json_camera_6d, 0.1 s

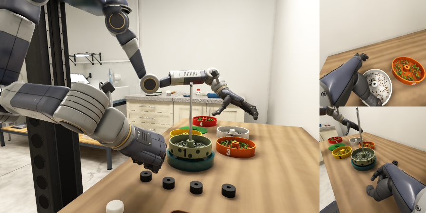R -31 137 488, -8 71 70, 99 -3 14, 9, tips 16 30 122, 16 66 124, 6 43 71, -10 40 62, -21 40 57. L 315 51 822, -18 94 -29, -92 -6 38, 96, tips 15 36 106, 21 -130 107, 4 -131 108, -12 -131 104, -31 -125 83. Base. Camera 268, -1 -99 -16
{"right": {"position": [-0.031, 0.137, 0.488], "rotation": [-0.116, -0.704, 0.701, 0.990, -0.028, 0.136], "gripper": 0.009, "thumb": [0.016, 0.030, 0.122], "index": [0.016, 0.066, 0.124], "middle": [0.006, 0.043, 0.071], "ring": [-0.010, 0.040, 0.062], "little": [-0.021, 0.040, 0.057]}, "left": {"position": [0.315, 0.051, 0.822], "rotation": [-0.341, -0.331, -0.880, -0.924, -0.057, 0.379], "gripper": 0.096, "thumb": [0.015, 0.036, 0.106], "index": [0.021, -0.130, 0.107], "middle": [0.004, -0.131, 0.108], "ring": [-0.012, -0.131, 0.104], "little": [-0.031, -0.125, 0.083]}, "base": [0.000, 0.000, 0.000]}

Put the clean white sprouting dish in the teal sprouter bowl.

{"right": {"position": [-0.013, 0.118, 0.485], "rotation": [-0.016, -0.687, 0.727, 1.000, -0.005, 0.017], "gripper": 0.027, "thumb": [0.015, 0.017, 0.125], "index": [0.015, 0.075, 0.125], "middle": [0.006, 0.043, 0.074], "ring": [-0.010, 0.040, 0.066], "little": [-0.021, 0.040, 0.059]}, "left": {"position": [0.315, 0.051, 0.822], "rotation": [-0.341, -0.331, -0.880, -0.924, -0.056, 0.379], "gripper": 0.096, "thumb": [0.015, 0.036, 0.106], "index": [0.021, -0.130, 0.107], "middle": [0.004, -0.131, 0.108], "ring": [-0.012, -0.131, 0.104], "little": [-0.031, -0.125, 0.083]}, "base": [0.000, 0.000, 0.000]}
